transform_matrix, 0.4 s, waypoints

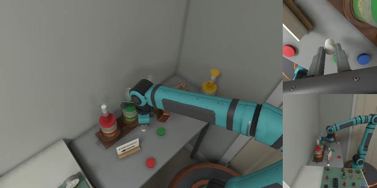R 501 48 885, 0 0 -100, 71 -71 0, 21. Camera 194 389 1595, 46 -50 -73, -75 -67 -2
matrix: 0.707 0.707 -0.001 0.501 0.707 -0.707 -0.001 0.048 -0.001 0.000 -1.000 0.885; gripper: 0.021

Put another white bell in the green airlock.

matrix: 0.707 0.707 -0.003 0.534 0.707 -0.707 0.000 0.041 -0.002 -0.002 -1.000 1.037; gripper: 0.019
